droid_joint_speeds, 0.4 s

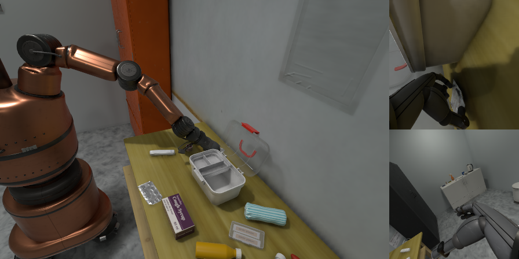R joints -20 35 -1 137 16 -62 62, 504 2 360, 62 73 -29, 74 -66 -11, 81, tips 13 -10 103, 18 89 104, 3 90 105, -11 90 102. L joints -109 -83 -138 43 44 -31 -134, 392 751 4, -31 48 -82, -84 -55 0, 31, tips 12 -10 91, 13 -69 92, 5 -37 57, -8 -34 51. Torso joints 152. Camera 985 345 589, -75 38 -54, 43 90 3

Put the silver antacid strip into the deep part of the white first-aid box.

[0.00, 0.01, 0.00, 0.00, 0.00, 0.00, 0.00, 0.00, 0.000, 0.000, 0.000, 0.000, 0.000, 0.000, 0.000, 0.000, 0.000, 0.000, 0.000, 0.000, 0.17, 0.07, 0.22, 0.27, -0.18, -0.13, -0.01, 0.66, 0.000, 0.000, 0.000, 0.000, 0.000, 0.000, 0.000, 0.000, 0.000, 0.000, 0.000, 0.000, 0.002]
